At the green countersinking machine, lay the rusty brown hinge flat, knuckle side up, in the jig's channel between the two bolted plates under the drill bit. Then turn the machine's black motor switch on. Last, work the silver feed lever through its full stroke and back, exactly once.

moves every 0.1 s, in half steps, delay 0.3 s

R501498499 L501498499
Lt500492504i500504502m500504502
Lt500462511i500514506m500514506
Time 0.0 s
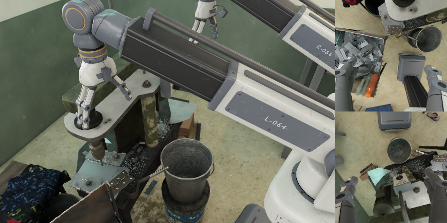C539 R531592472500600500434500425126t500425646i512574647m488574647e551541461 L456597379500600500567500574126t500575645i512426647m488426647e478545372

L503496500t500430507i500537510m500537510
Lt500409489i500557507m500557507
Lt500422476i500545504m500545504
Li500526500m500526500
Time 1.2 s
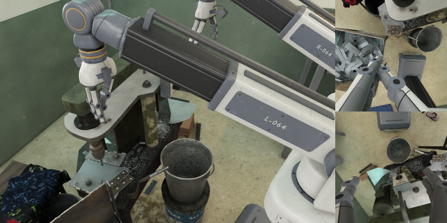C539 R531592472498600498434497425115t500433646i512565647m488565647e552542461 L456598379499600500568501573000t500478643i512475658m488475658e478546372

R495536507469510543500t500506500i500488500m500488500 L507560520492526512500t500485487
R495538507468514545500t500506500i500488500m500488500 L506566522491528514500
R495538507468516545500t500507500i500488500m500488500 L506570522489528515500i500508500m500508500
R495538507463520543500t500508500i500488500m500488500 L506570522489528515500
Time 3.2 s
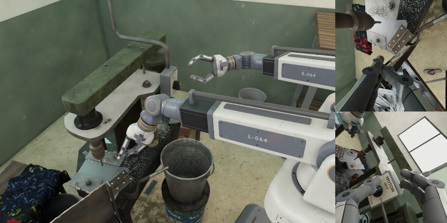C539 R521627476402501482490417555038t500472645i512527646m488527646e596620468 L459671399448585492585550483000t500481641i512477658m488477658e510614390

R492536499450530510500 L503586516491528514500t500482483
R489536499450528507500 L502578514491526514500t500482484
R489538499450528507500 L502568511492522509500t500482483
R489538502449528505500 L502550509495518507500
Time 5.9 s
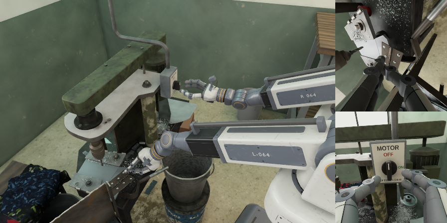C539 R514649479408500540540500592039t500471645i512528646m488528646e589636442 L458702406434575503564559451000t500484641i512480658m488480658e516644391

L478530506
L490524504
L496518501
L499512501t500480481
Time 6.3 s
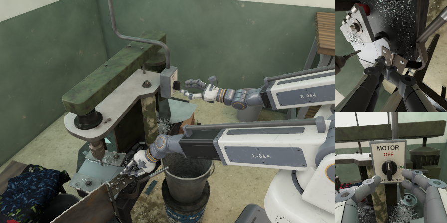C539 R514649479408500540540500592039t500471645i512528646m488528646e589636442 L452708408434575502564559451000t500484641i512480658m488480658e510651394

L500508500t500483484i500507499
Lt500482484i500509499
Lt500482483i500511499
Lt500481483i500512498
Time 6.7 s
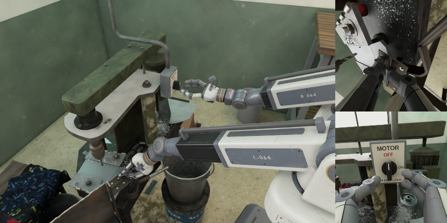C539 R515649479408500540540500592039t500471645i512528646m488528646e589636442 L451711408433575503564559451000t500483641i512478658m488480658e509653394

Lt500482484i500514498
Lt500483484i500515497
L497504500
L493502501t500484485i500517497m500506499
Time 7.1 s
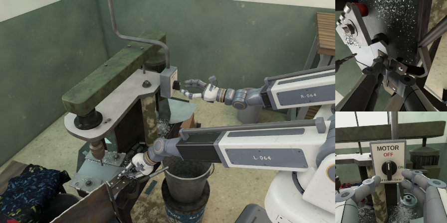C539 R515649479408500540540500592039t500471645i512528646m488528646e589636442 L451711408433574503564560451000t500482640i512478658m488479658e509653394

L484502506t500483484i500516498
L474502510t500486487i500516498
L465502512i500517497
L464502511i500521496
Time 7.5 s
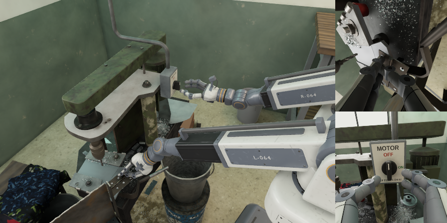C539 R515649479408500540540500592039t500471645i512528646m488528646e589636442 L450711409433574503564559451000t500482640i512479657m488478658e508653394

L461504508t500485487i500521496
L457504503t500484486i500521495
L456504499t500483485i500520496
L456506496t500481483i500519496
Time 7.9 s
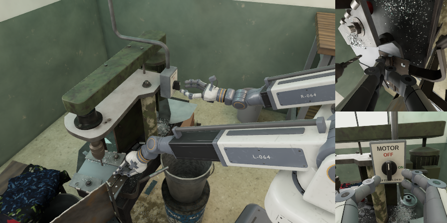C539 R515649479408500540540500592039t500471645i512528646m488528646e589636442 L443711411433574503564559451000t500484641i512482657m488480657e501653397

L456506493t500485486
L456504493t500483484
L461504489i500519496
L467506489i500518496
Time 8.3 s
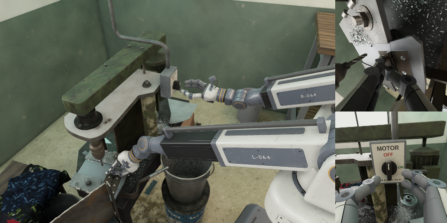C539 R515649479408500540540500592039t500471645i512528646m488528646e589636442 L434711411433574503564559451000t500483641i512482657m488480657e493654397

L476506491i500517497
L485504492t500481483
L493500493i500515497
L498494491t500483484
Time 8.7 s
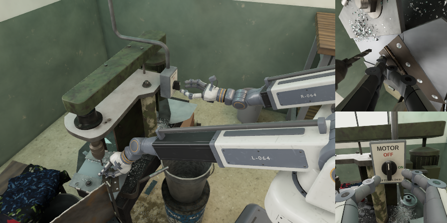C539 R515649479408500540540500592039t500471645i512528646m488528646e589636442 L428711410433574503564559451000t500484641i512483657m488481657e487654396

L506480486t500482483i500509498
L517470480t500482484i500502500
L535468464t500484485i500499500
L547478448t500484485
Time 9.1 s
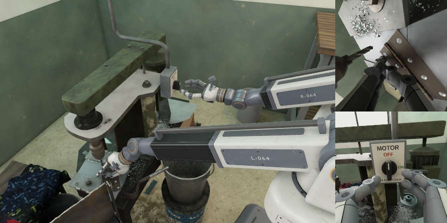C539 R514649479408500540540500592039t500471645i512528646m488528646e589636442 L427709408434575503564559451000t500483641i512483657m488481657e487653395

L555488438t500484486
L553494442i500501500
R501498499 L541498456t500485487
L526498472
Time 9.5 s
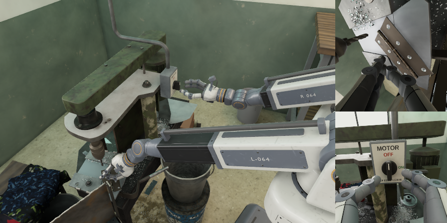C539 R514649479408500540540500592039t500471645i512528646m488528646e589636442 L436705399434575503564559451000t500483640i512481657m488480657e496648386

L512498487t500485487i500503500
Lt500485488
hold
Lt500485487
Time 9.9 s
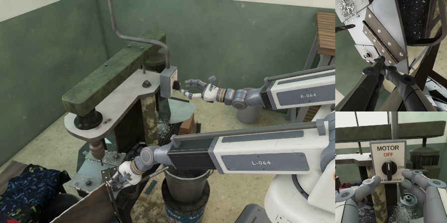C539 R514649479408500540540500592039t500471645i512528646m488528646e589636442 L442705392434575503564559451000t500483640i512479658m488480657e502647381

L500498500t500486488
L496502498t500486487
L490508495t500485486
L483514493t500485487
L479520494
L483522496t500484487m500505499
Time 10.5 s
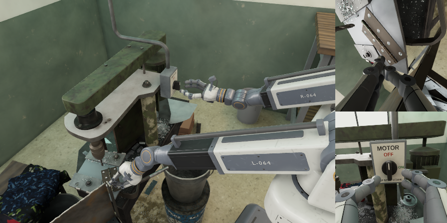C539 R514649479408500540540500592039t500471645i512528646m488528646e589636442 L441706392434575503564559451000t500482640i512480658m488480657e501648380

L492518497t500486489m500505498
L499512499t500484488m500505498
L501506499t500485489m500505498
L504504502t500487490m500505498
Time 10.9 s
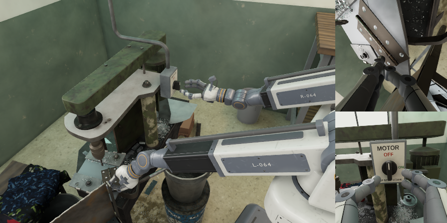C539 R514649479408500540540500592039t500471645i512528646m488528646e589636442 L437710391434575503564559451000t500482641i512480658m488480657e497652380

L507504505t500486488i500505499m500505498
L518502508i500507499
L525502510t500483485i500509499
L532502512t500487489i500511499
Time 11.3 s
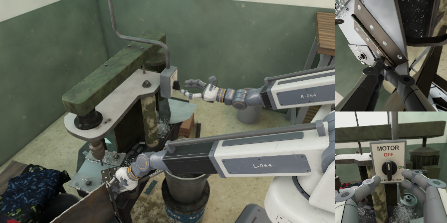C539 R514649479408500540540500592039t500471645i512528646m488528646e589636442 L438711391433575503564559451000t500482641i512478658m488480657e498653380

L535502515i500512498
L531502523t500486489i500513498m500505498
L522502534i500514497m500505498
L515504541t500485489m500505498
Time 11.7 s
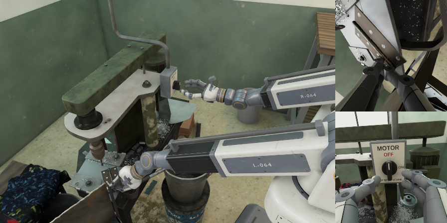C539 R514649479408500540540500592039t500471645i512528646m488528646e589636442 L442711393433574503564559451000t500482641i512479658m488480657e502653382

L509504540t500487491i500514497m500505497
L499504541t500486490i500515497
L486504536t500487490i500517497m500506497
L476504527t500485487i500519497m500507498
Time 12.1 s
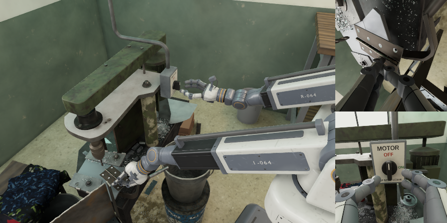C539 R515649479408500540540500592039t500471645i512528646m488528646e589636442 L446711399433574503564559451000t500481641i512481657m488479658e505653387

L468502518t500490490i500521496m500505499
L462502515t500488489i500526494m500505500
L460502512t500488490i500529492
L461504510i500528491
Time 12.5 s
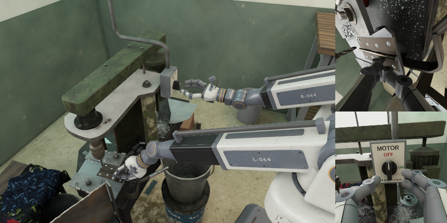C539 R515649479408500540540500592039t500471645i512528646m488528646e589636442 L443711406433575503564559451000t500479640i512478658m488481656e501653392

L465506509t500489492m500505500
L474506507t500488489i500523493m500508499
L483506505i500505500m500507499
L491506502t500490491i500500501m500505500
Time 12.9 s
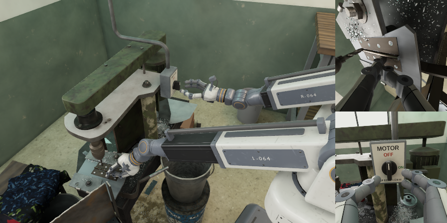C539 R515649479408500540540500592039t500471645i512528646m488528646e589636442 L436711408433574503564559451000t500479640i512484656m488480656e494654395

L496506501t500489489i500500501m500505500
Lt500490491i500502500
L500502500i500508499m500505500
Lt500489490i500511499m500501500
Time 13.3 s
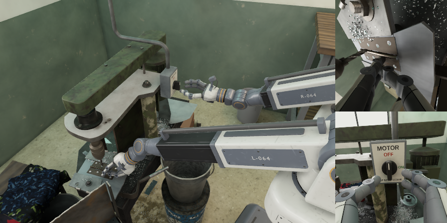C539 R514649479408500540540500592039t500471645i512528646m488528646e589636442 L432711409433575503564559451000t500479640i512478658m488479657e492654396

L497502500t500486488i500512498m500503500
L494502500t500490492i500514498m500505499
L486502499i500515497
L480502499t500489492i500516496m500502499
L480502499t500488492i500517495m500505498
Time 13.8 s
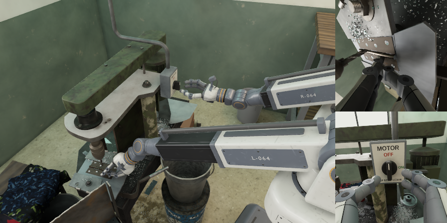C539 R514649479408500540540500592039t500471645i512528646m488528646e589636442 L432711409433575503564559451000t500480640i512478658m488478658e491654396

L485502498i500518494m500505499
L490504498t500487491i500518493m500507499
Lt500491493i500517494m500509499
Lt500490492i500508499m500508499
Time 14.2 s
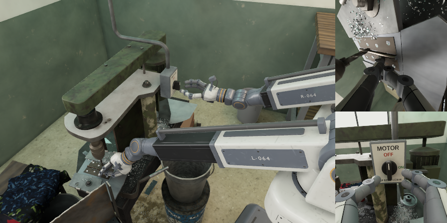C539 R514649479408500540540500592039t500471645i512528646m488528646e589636442 L429711409433575503564559451000t500479640i512480657m488480657e488654396

Lt500492493i500505501m500507500
Lt500491491i500504501
Lt500492492m500508499
Lt500492493i500508500m500506499
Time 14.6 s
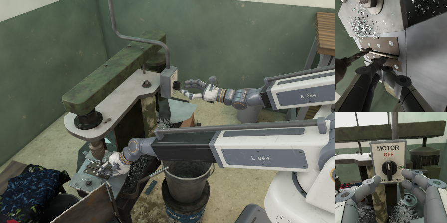C539 R514649479408500540540500592039t500471645i512528646m488528646e589636442 L428711409433574503564559451000t500477640i512481656m488478657e487654396

Li500509499m500506498
L497502500t500490492i500510498m500503499
L494502500t500488490
L493502501t500490492i500513497m500504500
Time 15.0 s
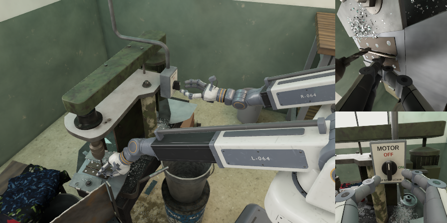C539 R514649479408500540540500592039t500471645i512528646m488528646e589636442 L428711409433575503564559451000t500478640i512479657m488478657e487654396

L493504501t500490493i500515496
L494504500i500516495m500504500
Lt500490492i500514496m500503500
L499504499t500492493i500510498
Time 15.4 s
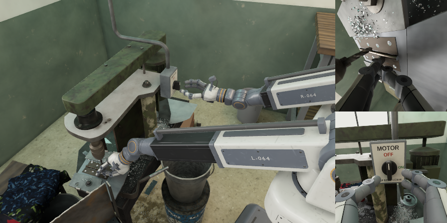C539 R514649479408500540540500592039t500471645i512528646m488528646e589636442 L427711410433575503564559451000t500478640i512481657m488478657e486654396

Lt500491491i500505500
Rt500504500i500497500m500497500 Lt500492492i500504500m500504499
R494494500i500496500m500496500 L501500499i500509499
R487490501t500504500i500496500m500496500 L501494499t500492493i500509499m500504499
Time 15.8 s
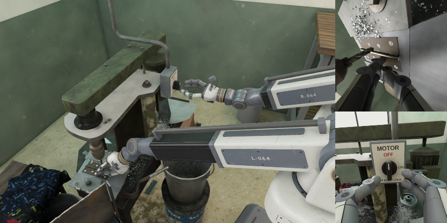C539 R514649479408500540540500592039t500471645i512528646m488528646e589636442 L426711410433574503564559451000t500477640i512481656m488476658e486654396

R480486502t500504500i500496500m500496500 L501486499t500488489i500508499m500504499
R476484506t500504500i500496500m500496500 L507476499t500490492i500506499m500504498
R474486507500498500500t500504500i500496500m500496500 L529468496499504496500t500489491m500504499
R478492509t500504500i500496500m500496500 L554466495499508493500t500488491i500506498
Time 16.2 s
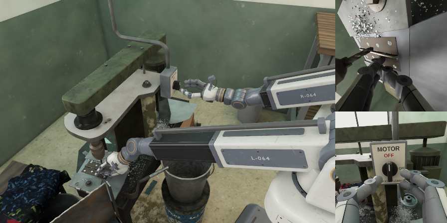C539 R513648479408500540540500592032t500476645i512524646m488524646e587635442 L426711410434575503564559451000t500478639i512480657m488478657e486653396

R487496506t500504500i500496500m500496500 L574470493499512487500t500490493m500504500
R493498504t500504500i500496500m500496500 L585480497500516484500t500492494i500508497
R496498501t500504500i500496500m500496500 L591488503498518483500t500491493i500510496m500506500
Rt500504500i500496500m500496500 L592494507498520480500i500505499m500505500
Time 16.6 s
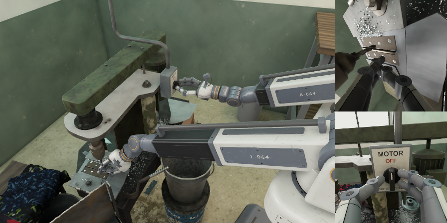C539 R507646480408500539539500592022t500481645i512519646m488519646e583634444 L433705409436577505565556448000t500476639i512480656m488477656e493646394

Rt500504500i500496500m500496500 L589496512497522479500t500492494
R501498499496500501500t500504500i500496500m500496500 L585500518499524477500t500491492m500505499
R501498499475500511500t500504500i500496500m500496500 L582502521497524476500i500505500m500504499
R501498499449500524500t500499500i500501500m500501500 L582504521497522476500t500491491m500504499
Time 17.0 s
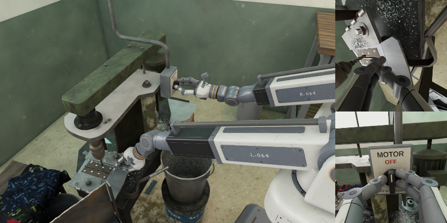C539 R507646481408500539539500592012t500486645i512515646m488515646e582634445 L452703410448585511564547439000t500476639i512480655m488476657e504641390

R501498499426502534500t500507497i500495498m500493498 L582502521499522477500i500506500m500506499
R501498499410502540500t500516492i500489495m500486494 L581504519499522477500m500505499
R500498497401500542500t500522489i500484493m500479491 L575508519499522477500t500491492m500506498
R500498497400500544500m500478490 L570514518497522479500t500489491i500509498m500504499
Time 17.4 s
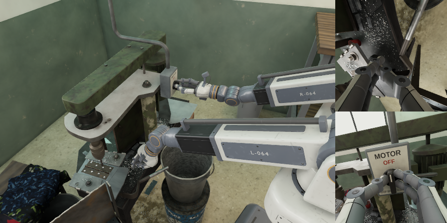C539 R507646481408500539538526589010t500487645i512513646m488516647e582634445 L469704414464592517560536428000t500476639i512479656m488476657e510638391

R499498496401500545500i500485493m500478490 L549526513497520481500t500490492i500508498m500504500
R500498494402500544500 L527534506500516484500i500508497m500504500
R499496493414500539500 L508532501501510489500t500491493i500505498
R498494491432500531500 L501520499500506494500t500490493m500507499
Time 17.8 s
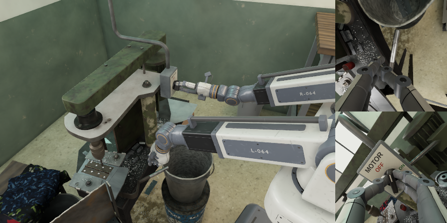C539 R507646481408501540522584549006t500490644i512510645m488515647e582634445 L485707418481596519552527419000t500476639i512480656m488477656e514638393

R499494490459500520500 L500508497t500492494m500505500
Lt500491492i500505500
Lt500493493m500507500
Li500506500m500505500
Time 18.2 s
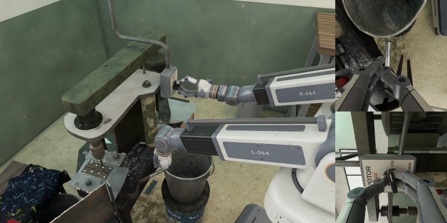C539 R507647482408501540499600496005t500490644i512512645m488514646e582635445 L487713419489597520548523415000t500475639i512480655m488477656e511642393

L500498497t500493492i500506500m500506499
Lt500492492i500506500m500504499
L500498497
L500498497t500487489i500508498m500504499
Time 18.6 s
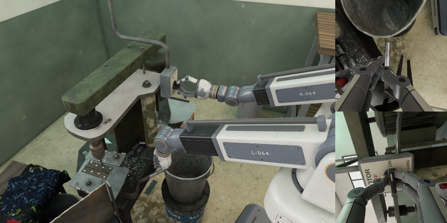C539 R507647482408500540497600493005t500490644i512512645m488514646e582635445 L487713419489597520548523415000t500476639i512480656m488476657e511642393

R496492490 Lt500489492i500507498m500505498
Lt500489491i500507498m500504499
Lt500491493i500505499
L500498497t500490492i500505499m500505500
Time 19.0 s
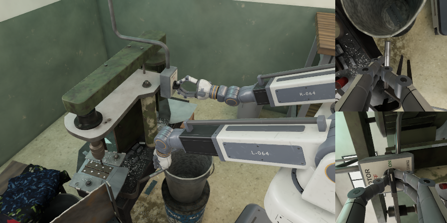C539 R507647482408500540497600493005t500490644i512512645m488514646e582635445 L486713418489597520548523415000t500476639i512480656m488477656e511642393

Lt500492494i500505498m500505500
Lt500490492i500506498m500505500
Lt500488490
Lt500491492i500505500
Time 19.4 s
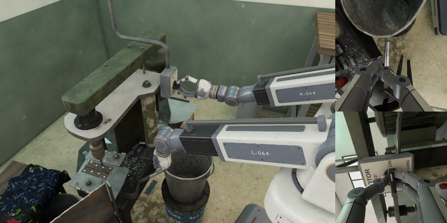C539 R507647482409500540497600493005t500490644i512512645m488514646e582635445 L486713418489597520548523415000t500475639i512479656m488476656e511643393

Lt500493493m500507499
R500496497500500500500 Li500506500m500506499
Lm500507499
Lt500492493i500506499m500505499
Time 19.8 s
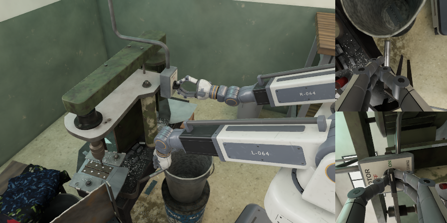C539 R507647482409500540497600493005t500490644i512512645m488514646e582635445 L486713418489597520548523415000t500475639i512479656m488475657e511643393

Lm500506498
R501498499500500500500 Lt500492494m500506499
Li500505498m500505500
hold
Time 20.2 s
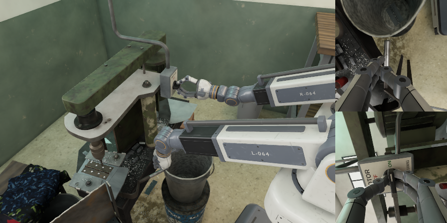C539 R507647482409501541497600492005t500490644i512511645m488514646e582635445 L486713418489597520548523415000t500476639i512480656m488477656e511643393

Lt500491493m500505500
Lt500491492i500505500m500507499
Rt500509496i500491497m500490496 L501500499m500505499
Rt500499500i500499500m500499500 L502504496m500506499
